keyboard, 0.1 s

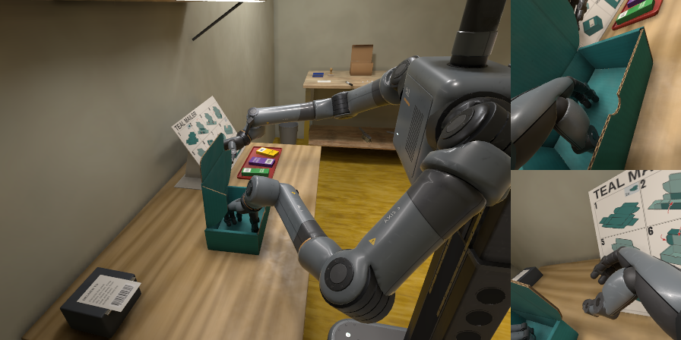R -153 507 966, -17 49 -86, -98 -1 19, 40, tips 17 19 124, 26 75 125, 6 75 125, -15 76 121. L -59 608 721, -2 100 0, 64 1 -77, 74, tips 16 -1 123, 28 -91 124, 6 -91 124, -17 -92 121. Base. Camera 1506, -2 49 87, 100 4 0

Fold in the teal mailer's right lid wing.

R> a1 s3 k4 j1 L> z2 middle 0 -1 0
